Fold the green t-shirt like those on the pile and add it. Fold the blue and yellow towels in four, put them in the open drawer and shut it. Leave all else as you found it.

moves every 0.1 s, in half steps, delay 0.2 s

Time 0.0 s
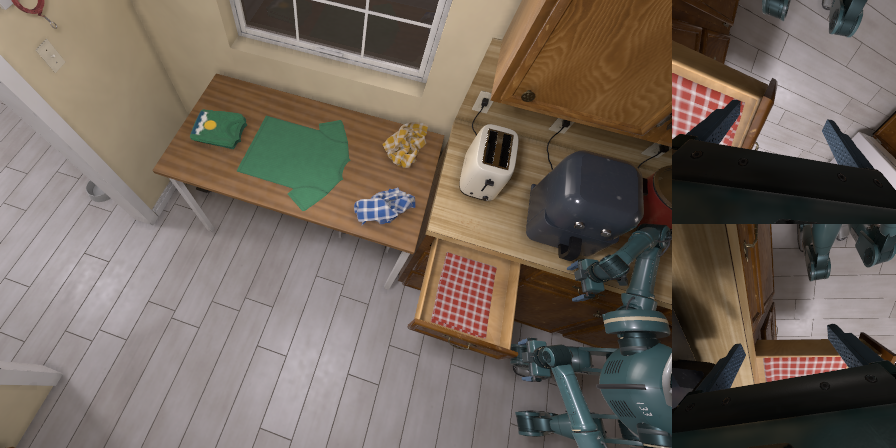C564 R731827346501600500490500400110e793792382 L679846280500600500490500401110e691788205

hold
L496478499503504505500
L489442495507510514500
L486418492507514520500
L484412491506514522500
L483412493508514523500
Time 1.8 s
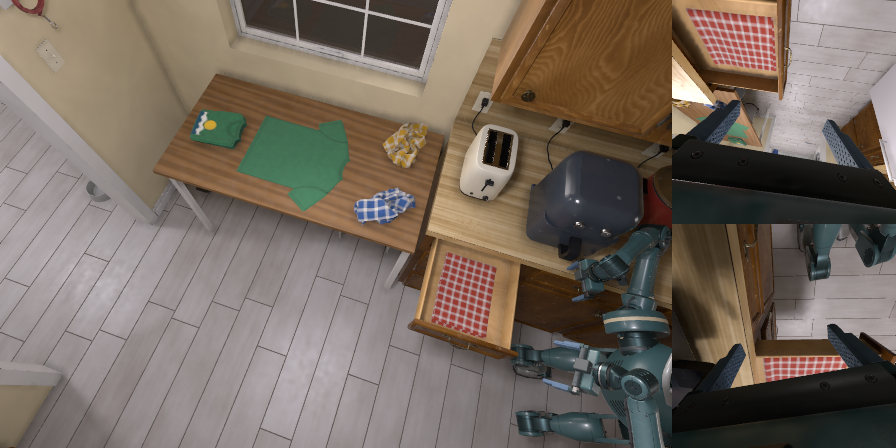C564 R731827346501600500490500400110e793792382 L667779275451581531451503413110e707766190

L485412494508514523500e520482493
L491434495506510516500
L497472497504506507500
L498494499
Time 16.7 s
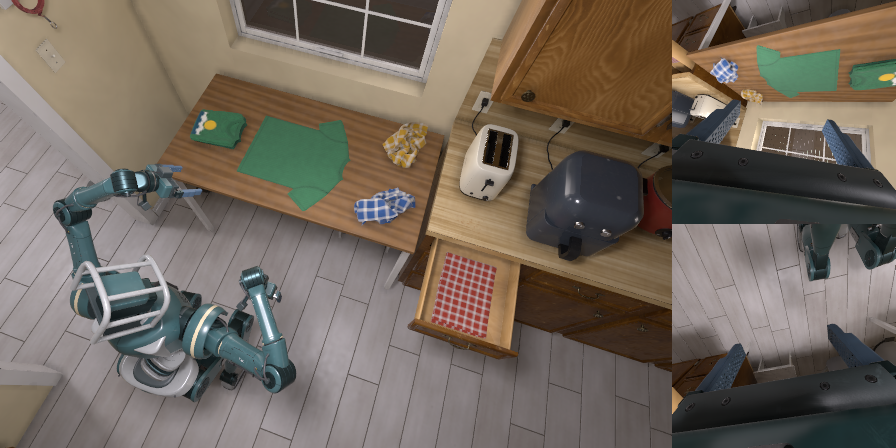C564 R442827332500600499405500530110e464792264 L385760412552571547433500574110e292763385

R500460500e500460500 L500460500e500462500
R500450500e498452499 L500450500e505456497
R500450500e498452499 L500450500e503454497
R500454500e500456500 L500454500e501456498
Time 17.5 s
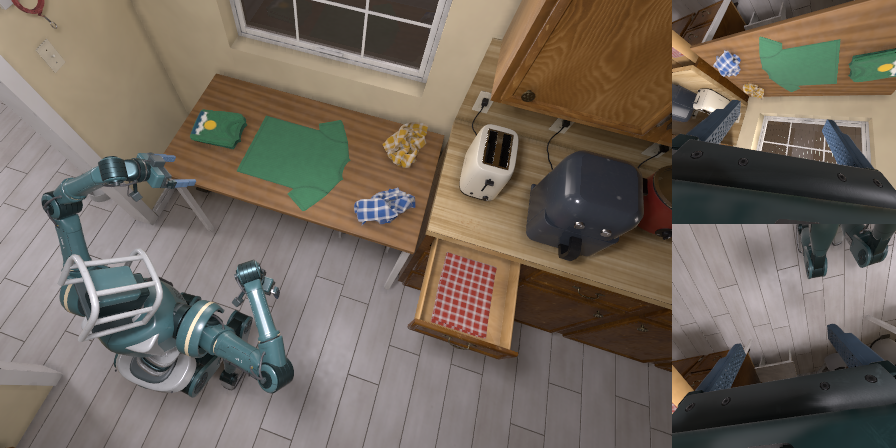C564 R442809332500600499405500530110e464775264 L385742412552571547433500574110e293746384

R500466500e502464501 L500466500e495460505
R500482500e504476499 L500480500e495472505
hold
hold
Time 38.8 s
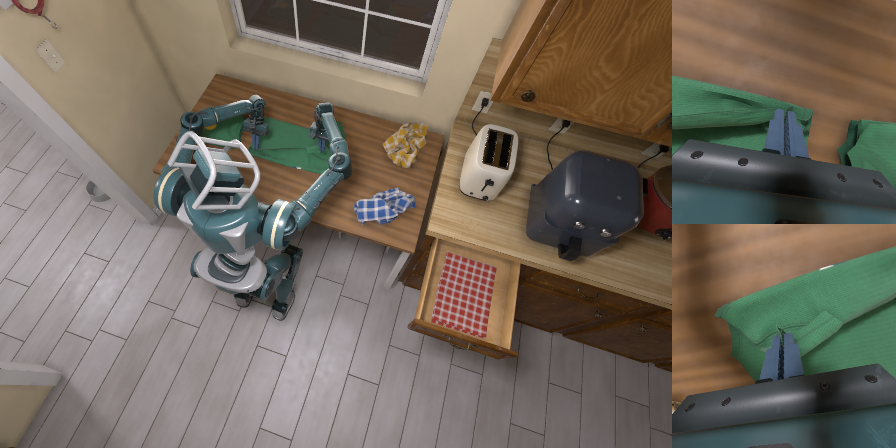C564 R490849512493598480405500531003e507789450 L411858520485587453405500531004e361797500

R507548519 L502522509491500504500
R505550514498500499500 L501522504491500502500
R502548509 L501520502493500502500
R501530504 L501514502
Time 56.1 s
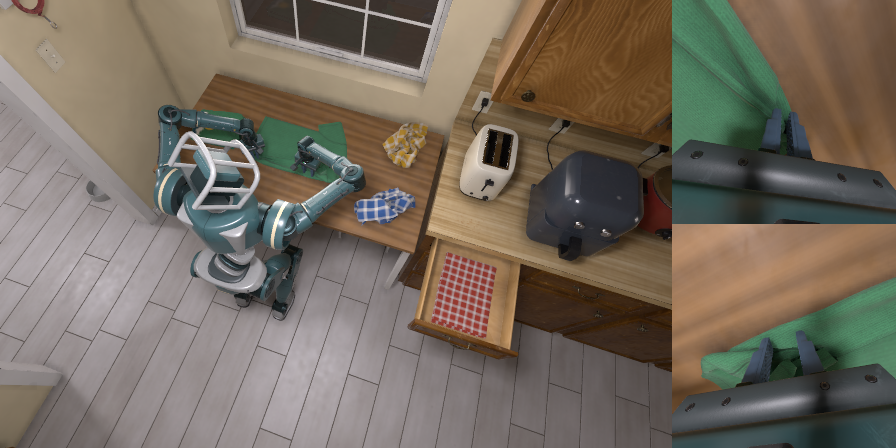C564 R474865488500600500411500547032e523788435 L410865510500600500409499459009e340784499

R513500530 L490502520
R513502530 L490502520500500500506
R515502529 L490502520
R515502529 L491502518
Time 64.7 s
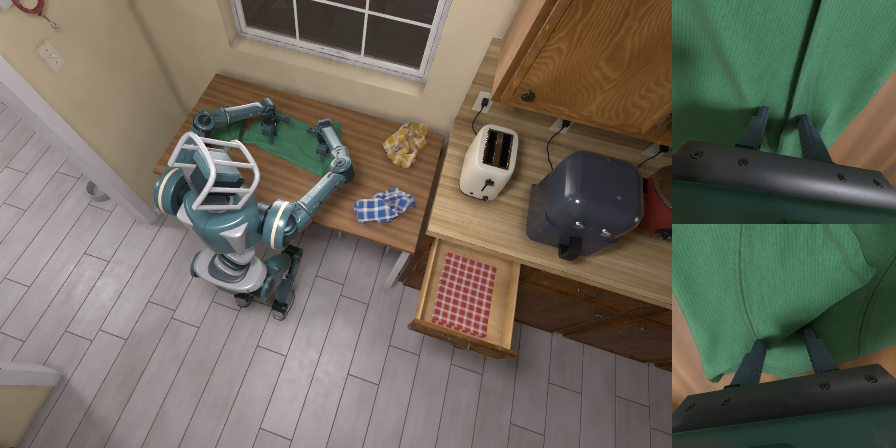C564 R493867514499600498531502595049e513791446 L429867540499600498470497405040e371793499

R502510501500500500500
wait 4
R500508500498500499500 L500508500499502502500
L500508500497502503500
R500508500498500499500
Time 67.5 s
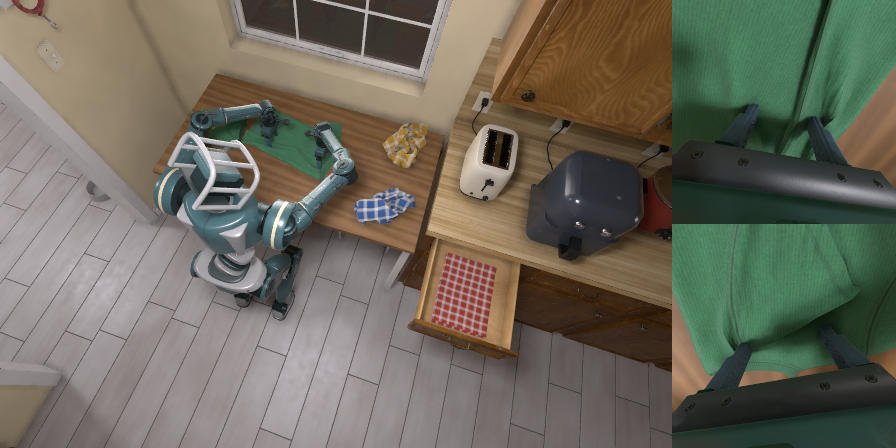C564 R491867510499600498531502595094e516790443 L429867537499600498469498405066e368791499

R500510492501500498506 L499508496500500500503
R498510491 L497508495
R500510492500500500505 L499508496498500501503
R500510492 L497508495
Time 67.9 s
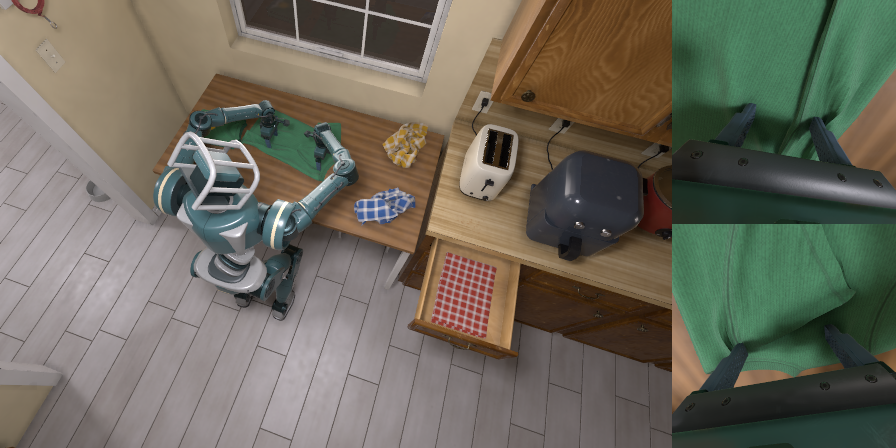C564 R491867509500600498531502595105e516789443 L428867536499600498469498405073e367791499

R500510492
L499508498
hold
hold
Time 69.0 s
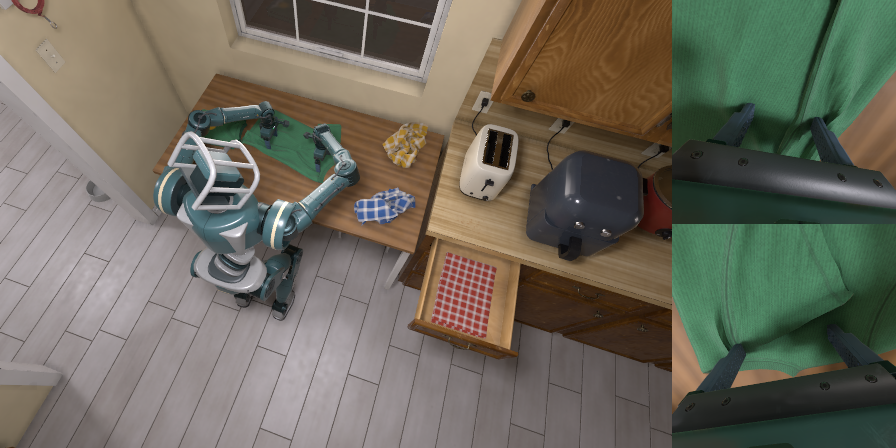C564 R490867507500600498530502595109e517789442 L428867534499600498470498405076e366790499

R503508480500496500500 L497506474498496501500
R504508478500496500500 L498508470
R504506476499496498500 L498508468500496500500
R504506476499496498500 L497506466499494502500
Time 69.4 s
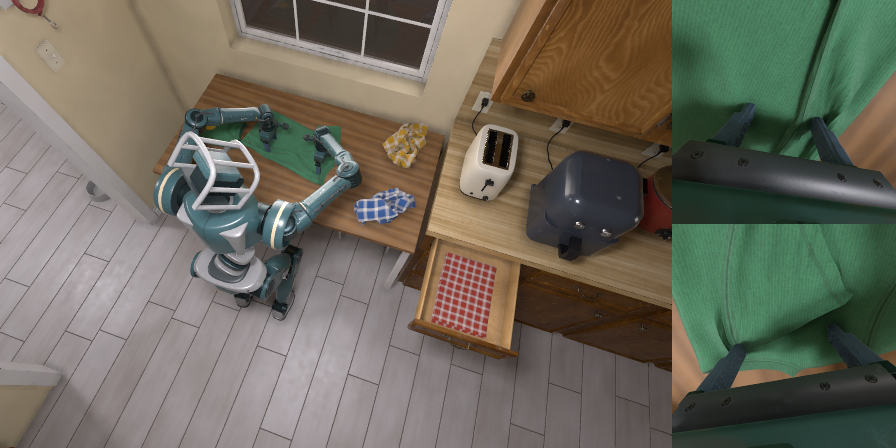C564 R491867503499600498528502596109e520789439 L428867529499600498472498404076e363788500

R504508476500494500500 L497506466498494501500
R505506474500494500500 L497506464498496499500
R505506472500494500500 L498506462500496500500
R505508472500494500500 L496506460499494502500
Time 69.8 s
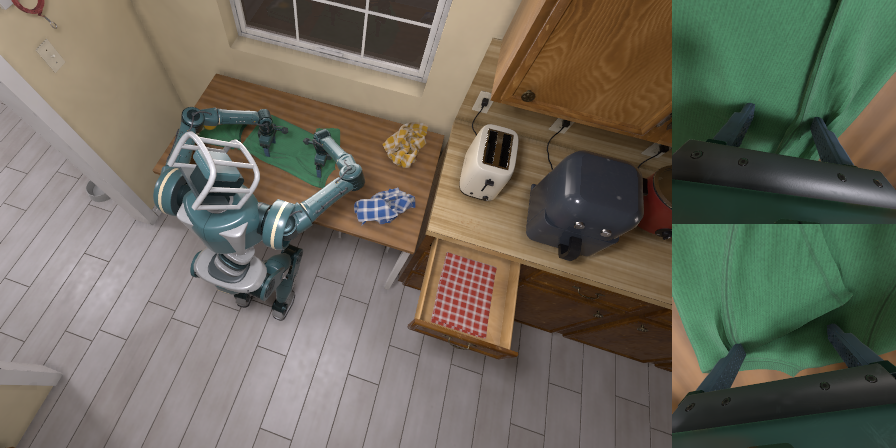C564 R491867498500600498524502597109e522788435 L427867522499600498475498403076e360786500

R503506472501494498500 L496506460498494501500
R503506472499494498500 L498506460498494499500
R503508472498494499500 L499506458500494500500
R506506470500494500500 L499506458499494502500
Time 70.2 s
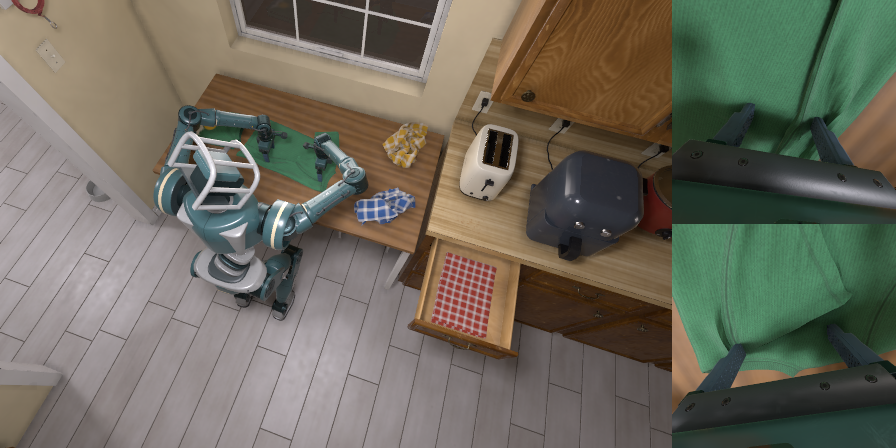C564 R492867492500600498520502598109e525787432 L427867513499600498480498402076e358784500

R506506470500494500500 L498506460498494501500
R505506472500494500500 L498506460498494499500
R503506472500494500500 L498506460
R505506472501496498500 L498506462499496502500
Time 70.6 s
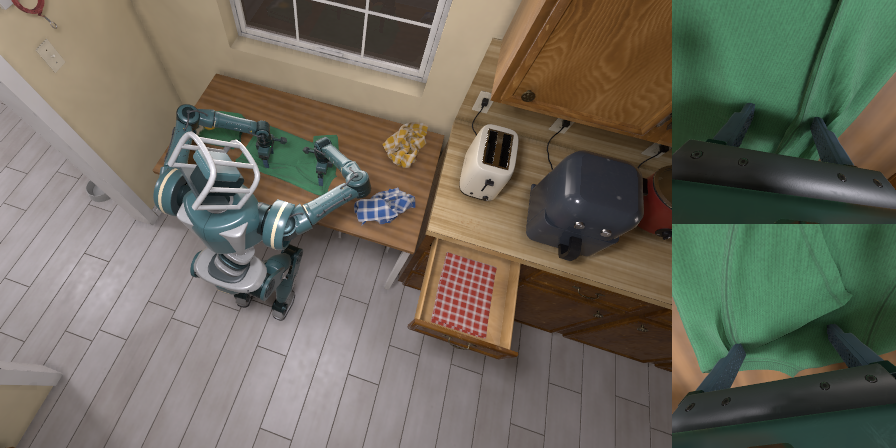C564 R492867488500600498516502599109e528787427 L426867506499600498484498401076e357783499

R505506474499496498500 L497506464499494502500
R504506476498494499500 L497506464
R504506478500494500500 L499506467498496499500
R504506478500496500500 L500506469498494499500
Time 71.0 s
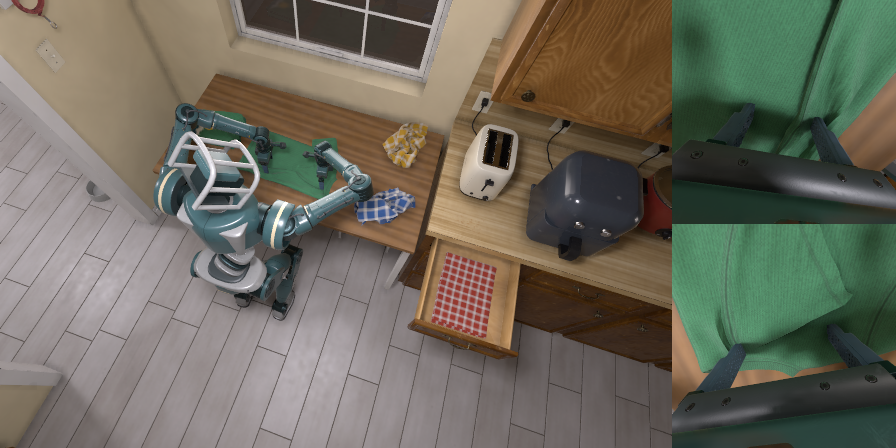C564 R493867483500600498513502599109e530787424 L426867499499600498487498401076e357781499

R504506478500496500500 L499506473
R503506480 L498506475499496502500
R503506482500498500500 L498506477
R504506486 L499506479
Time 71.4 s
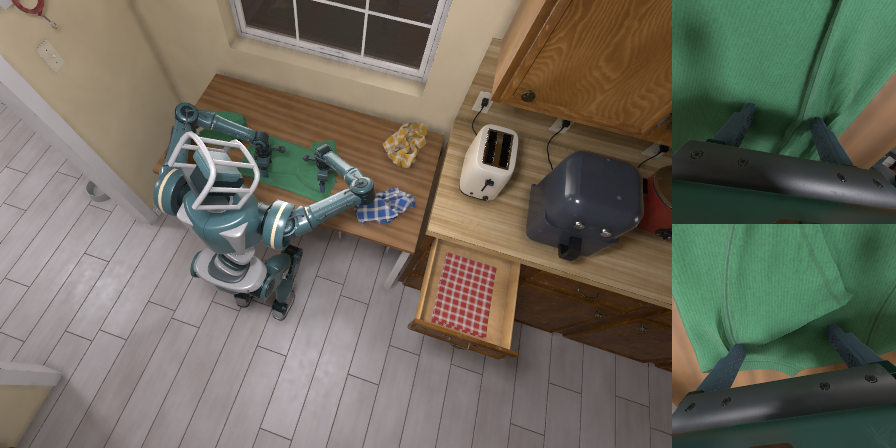C564 R493867479500600498510502599109e532787420 L426867493499600498490498401076e358780499

R503506490501498498500 L499506487
hold
hold
hold
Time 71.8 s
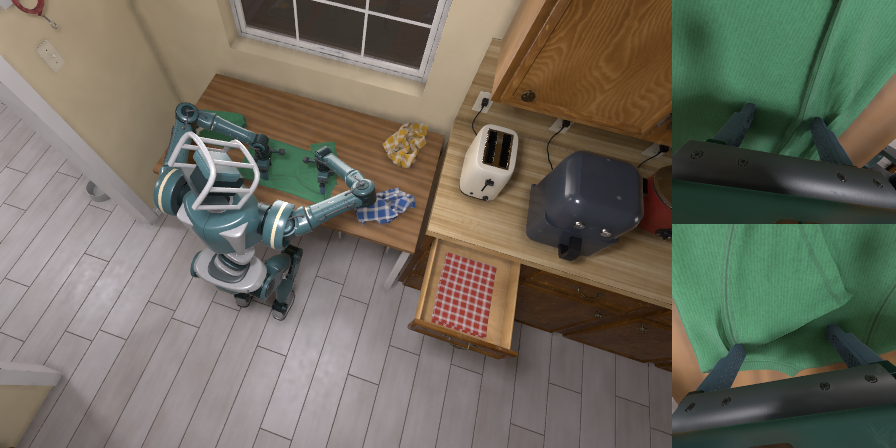C564 R493867477500600498509502600109e532787419 L426867491499600498491498400076e358780499

R502486499 L499486496
R502468499 L499466498
R500454500500500500500 L500454500
R499454504500500500489 L499454502500500500494
R499458520500502500500 L493458519500502500500
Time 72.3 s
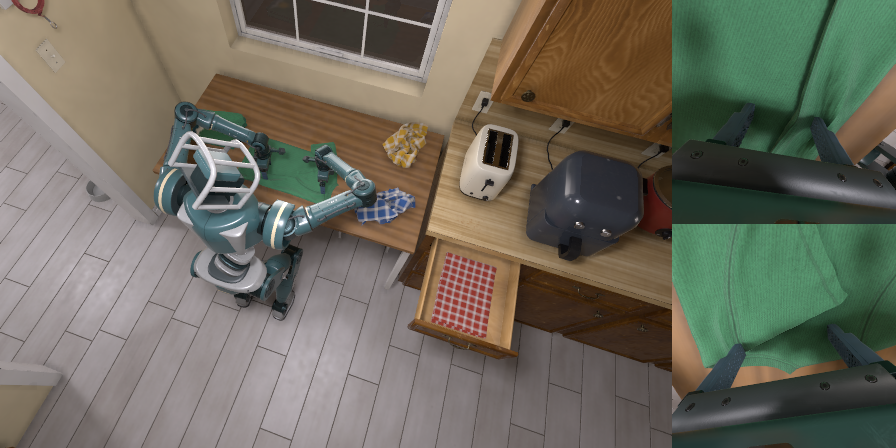C564 R493863477500600498509502600109e533785417 L426862490499600498490498400076e357777498

R496462538500506500480 L485462533500506500492
R493464550500508500500 L482464543501508498500
R495466548500510500487 L482466543501508498494
R495466548502510501500 L483466541500508500500
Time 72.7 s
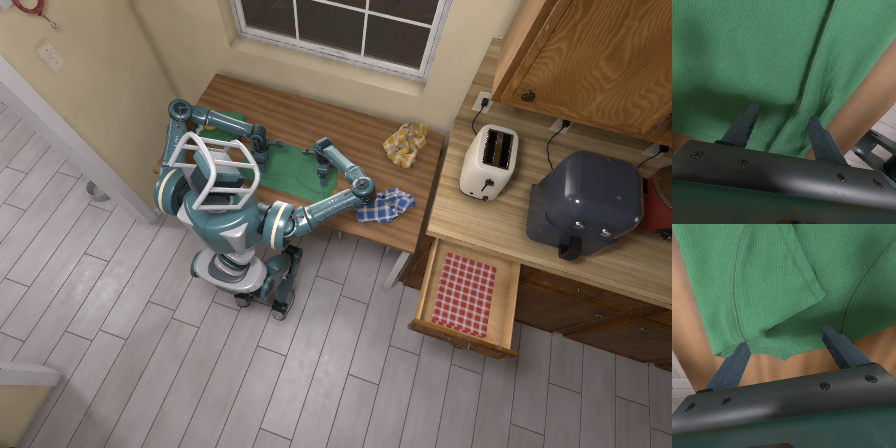C564 R493853484500600498512502599088e530782422 L423852496499600498487498401063e352774498

R495464548502508501486e477480533 L483464541500508500494
R495464548502508501500 L482466543500508500500
R495464548500508500487 L482466543502508501494
R495466548500508500500 L483466541502508501500
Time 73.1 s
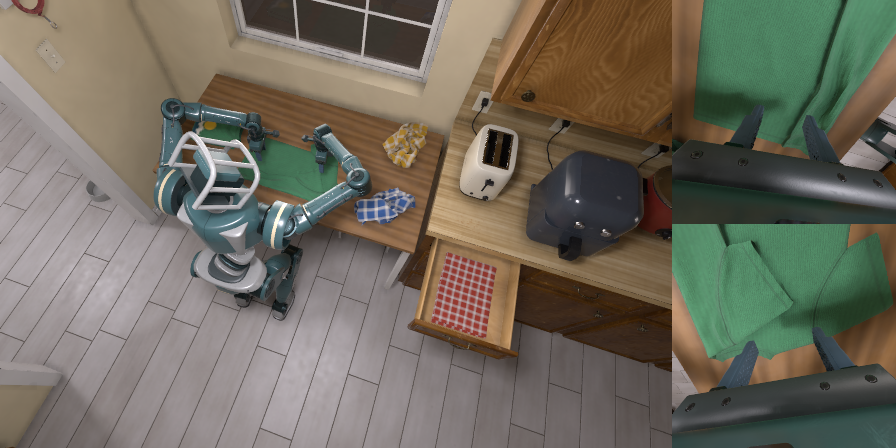C564 R492846493500600499518501598065e525778429 L420846504500600498482498402051e347772497

R493466550502508501487 L485466541500508500494
R493466548502510501500 L482464543500508500500
R495466548500510500486 L482464543501508498494
R495466548500508500500 L483466541502508499500
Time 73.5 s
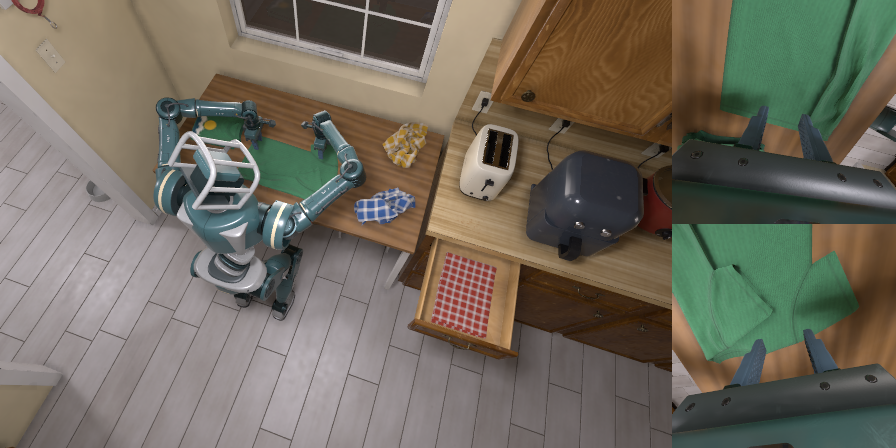C564 R490837505500600499525501597043e519776436 L416837515500600499475499403039e344771496

R494468546502508499500 L484470537502508501500e497488495
R497480528 L489480524500506500500
hold
R502500501500500500500
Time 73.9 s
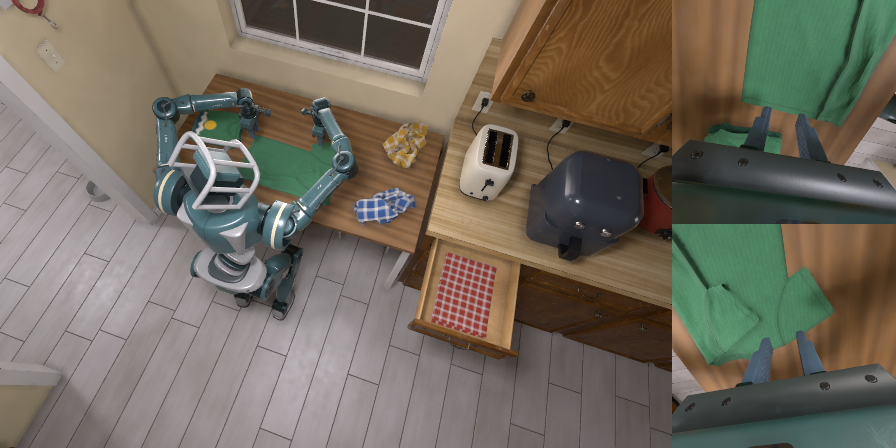C564 R490831513500600500531500595032e513774442 L413831522500600499470499405033e342769495

hold
hold
hold
B508500500
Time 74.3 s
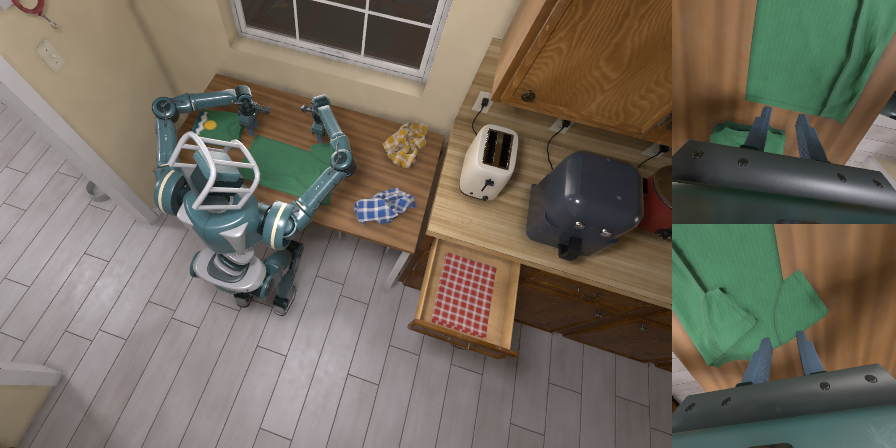C564 R490831514500600500531500595032e513774442 L413831522500600499469499405033e342769495

B521500501
B528500501
R501504504 B523500500
hold
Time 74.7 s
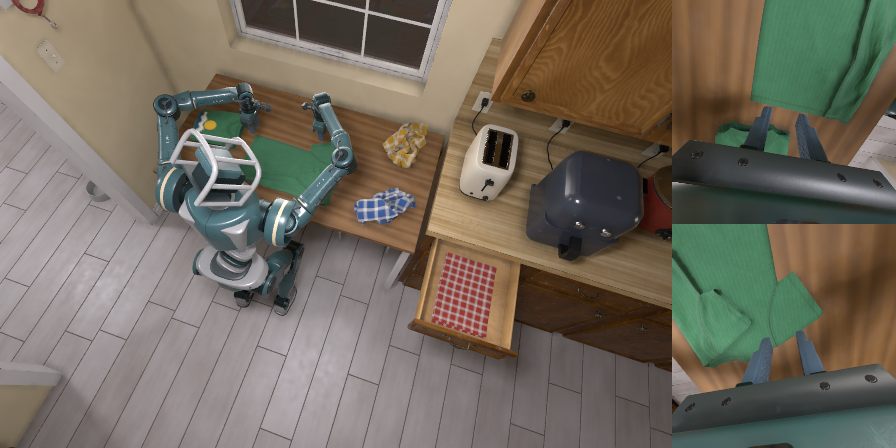C564 R492831521500600500531500595032e515774449 L415831529500600499470499405033e344769502

hold
hold
hold
hold
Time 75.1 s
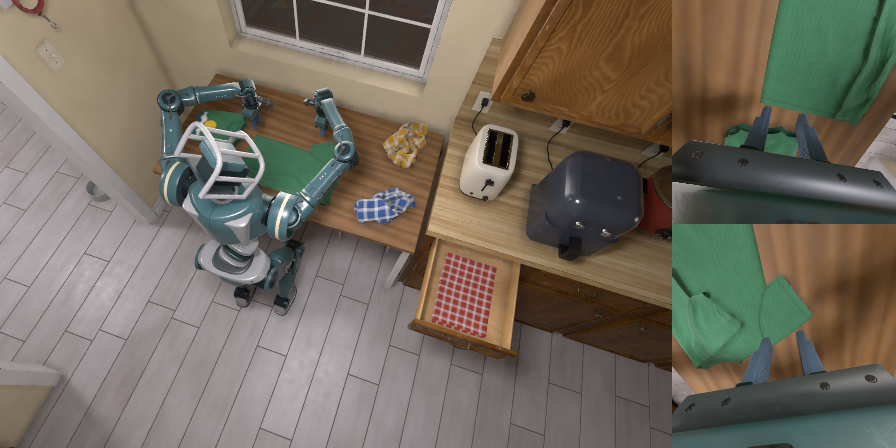C564 R492831523500600500531500595032e516774452 L416831531500600499470499405033e345769504

hold
R507520506 L494520507
R513542514500500500497 L490542516500500500497
R516552519 L487552519
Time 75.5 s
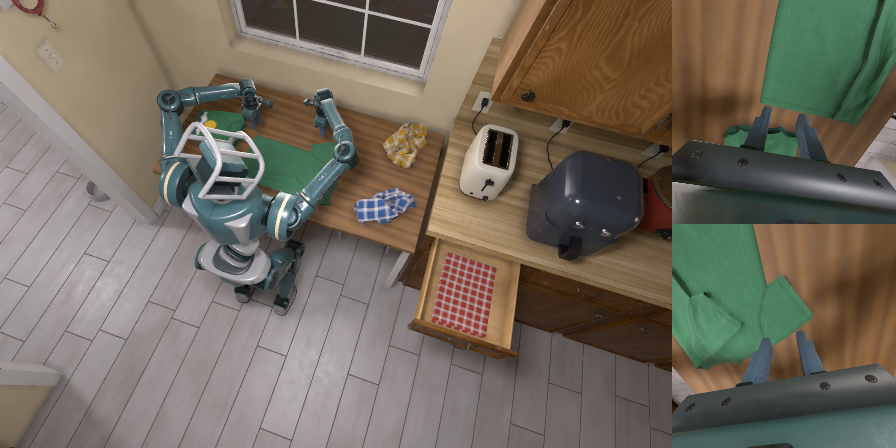C564 R493834524500600500531500595032e516775452 L415834532500600499469499405033e345770505

R516550517 L485550517
R517548515 L485548517
R514550516 L487550517502500501497
R514550516 L487550517
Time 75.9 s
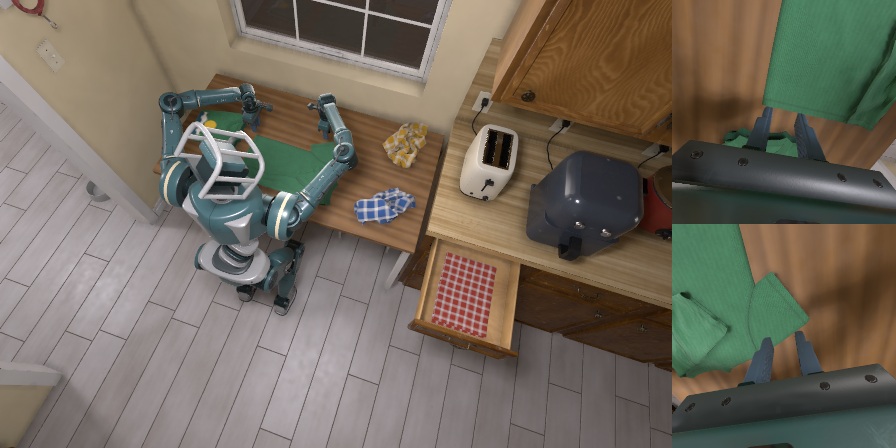C564 R496843527500600500531500595029e515781454 L413843536500600499469499405030e344775506

R516550517500500500497 L487550517
R516548517 L485550517
R514548516 L487548517
R510544509 L491544510
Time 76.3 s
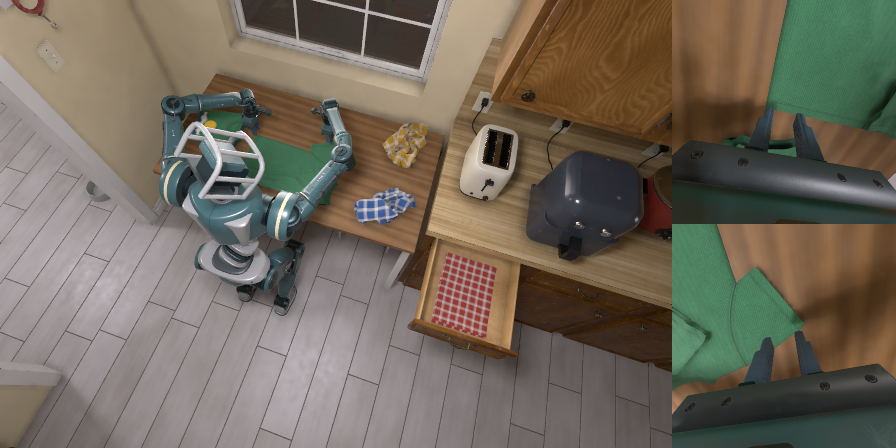C564 R500855531500600499531501595026e512788457 L409855540500600500470500405027e343781507

R503540503 L497540503
R500540500 L500538500e506510502
R500536500 L500536500
R500524500 L500522500
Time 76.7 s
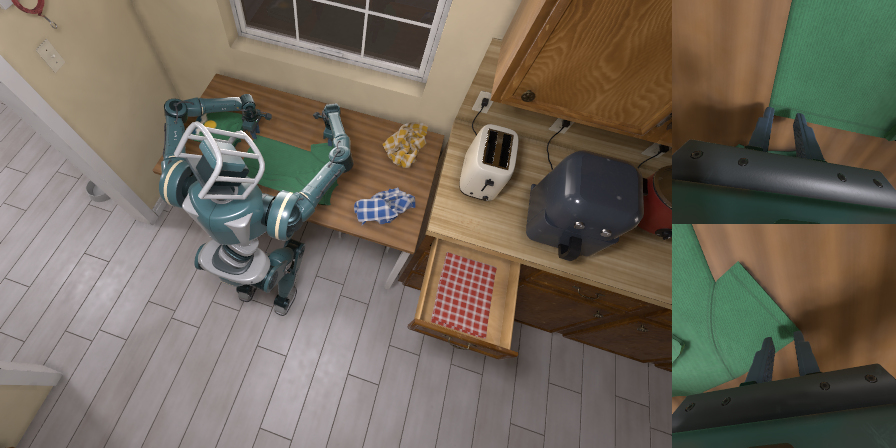C564 R501863532500600499531501595026e511793459 L409863541500600500470500405027e344785508

hold
hold
hold
hold
R500502500 L500502500
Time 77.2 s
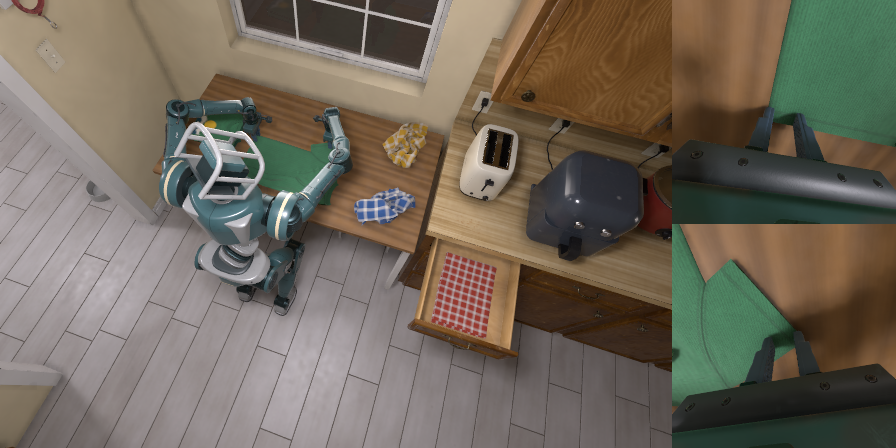C564 R501866532500600500531500595026e511794459 L409866541500600500469500405027e345786508

R500506500 L500506500
R500508500 L500508500
R500508500 L500508500500500500497
R500506500 L500508500
R500508500 L500508500
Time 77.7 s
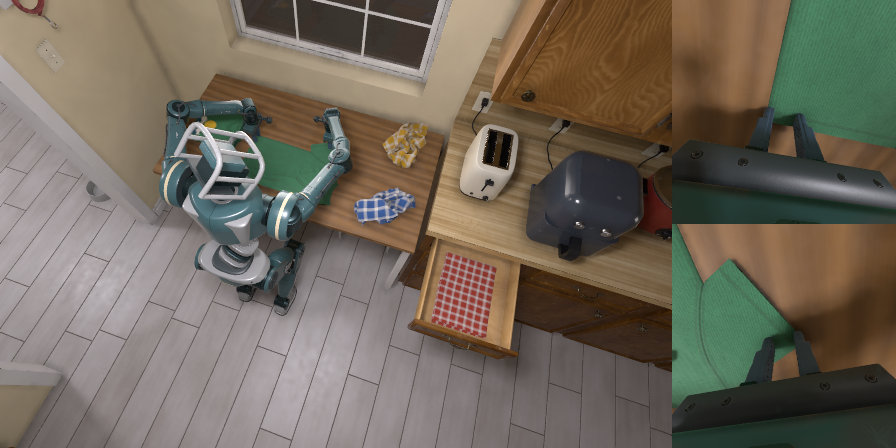C564 R501867532500600500531500595026e511795459 L409867541500600500470500405025e345787508

hold
R500508500500500500500
hold
L500510500500500500503
hold
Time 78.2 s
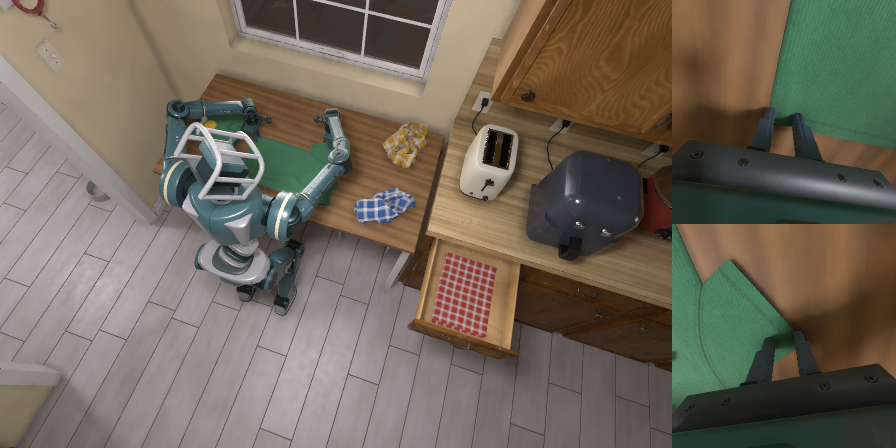C564 R501867532500600500531500595026e511795459 L409867541500600500470500405025e345787508

L500508500500500500497
hold
hold
hold
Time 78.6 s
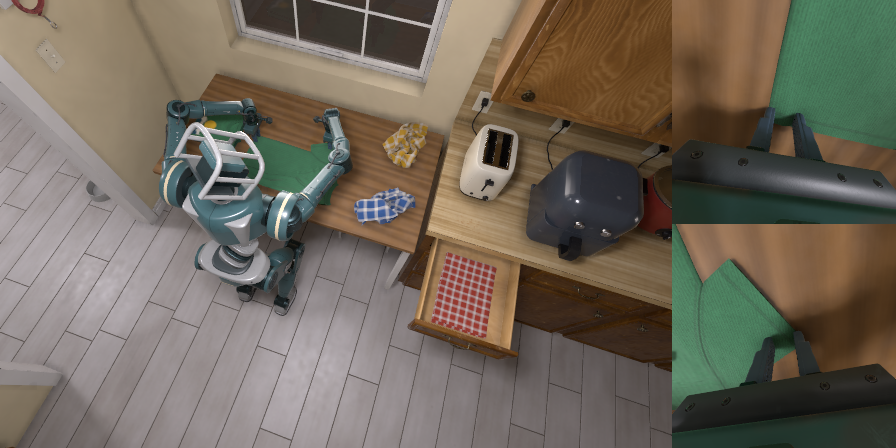C564 R501867532500600500531500595026e511795459 L409867541500600500470500405025e345787508

hold
R501508498500500500495 L500510500500500500497
L501508498
R499508496498500499494 L499508498500502500496
L499508496
R499510496500500500495 L499508496500500500495
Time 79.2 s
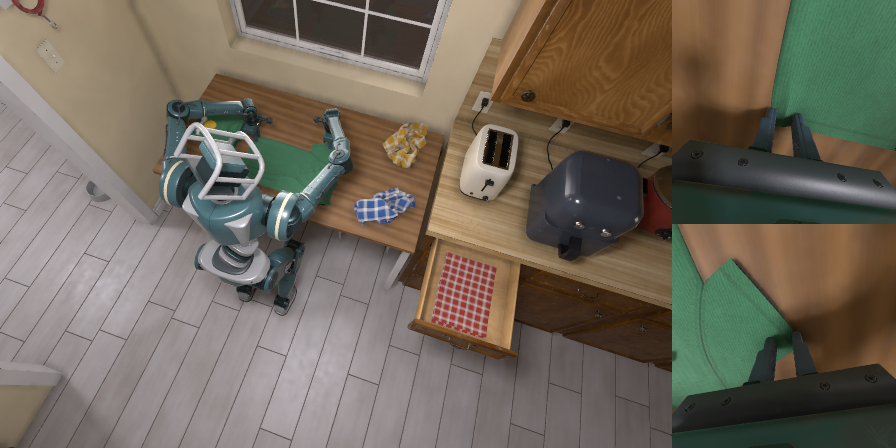C564 R501867531500600500531500595018e511795459 L409867540500600500470500405018e345787508

R498508493 L497508495
R500508494498500499497 L497508497500500500496
R500510494498500499500 L497508495
R499510496498500499497 L497508497498500499497
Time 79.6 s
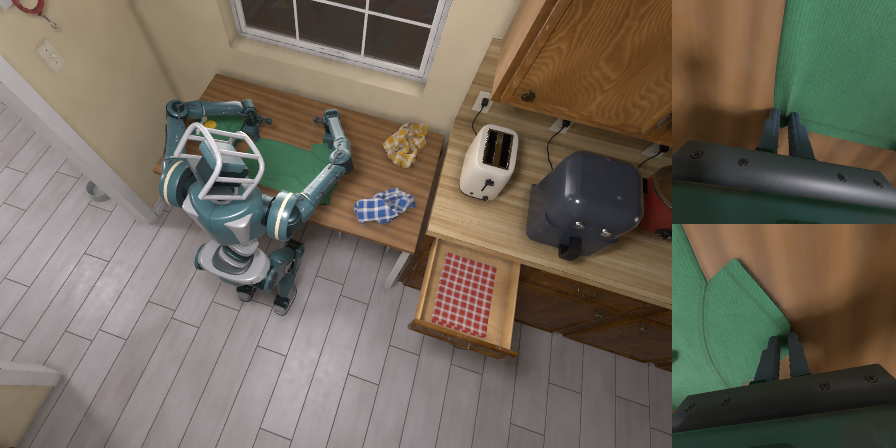C564 R500867531500600501531499595009e512795458 L409867540500600501469501405009e344787508

R498508493 L497508495
R498508493498500499495
R500510494 L497510495
L497508495
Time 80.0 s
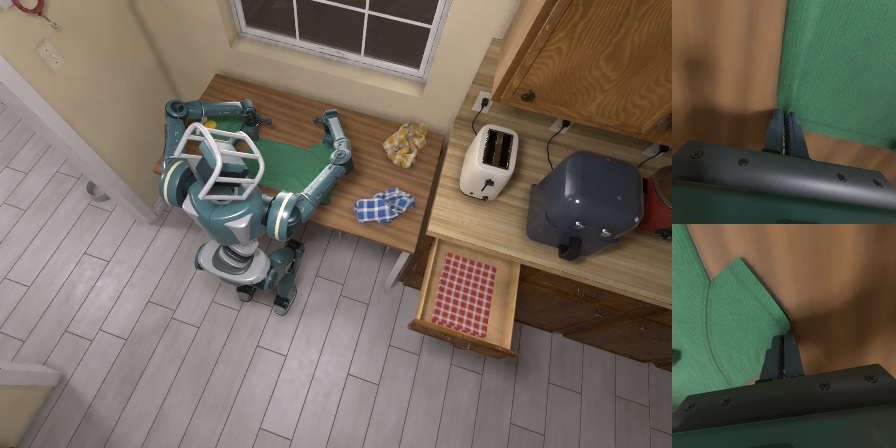C564 R500867530500600500531500595000e513794458 L408867539501600500469500405004e344787508

R499508496 L497508495499500502490
hold
R501510496
L498510499
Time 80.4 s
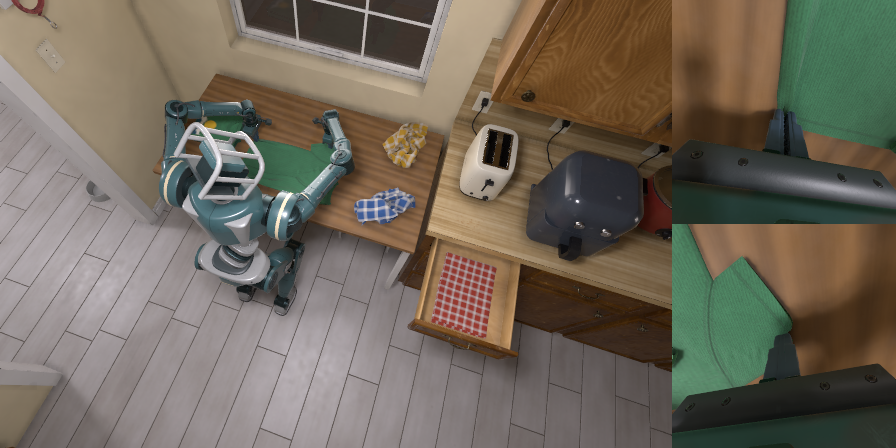C564 R500867529500600500531500595000e513794457 L408867538500600501469501405003e344786508

hold
hold
R500494500
R499488498498500501516
R496486499
